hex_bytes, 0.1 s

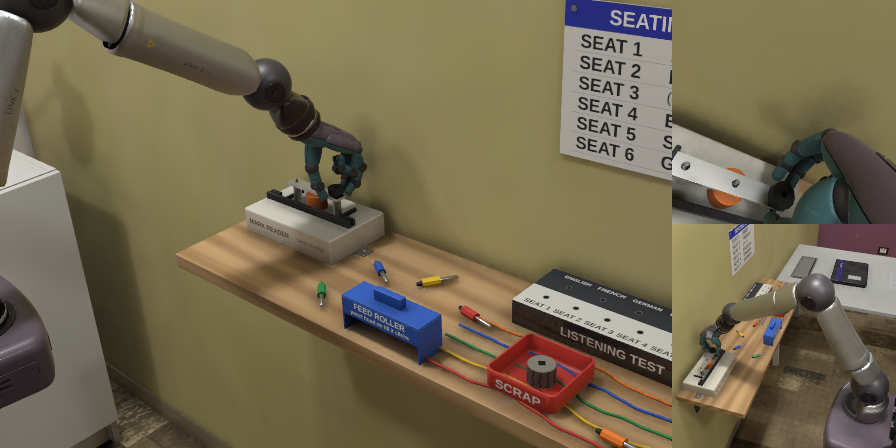R -49 609 1333, -1 100 -1, 84 2 54, 29, tips 14 24 124, 24 69 125, 6 68 125, -10 42 57, -22 41 51. Base. Camera 701, -3 45 89, 100 8 0

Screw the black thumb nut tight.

8047FC7FD7FA7F8621B0B8008008008008008008008008008008008007F280A7F6800800800
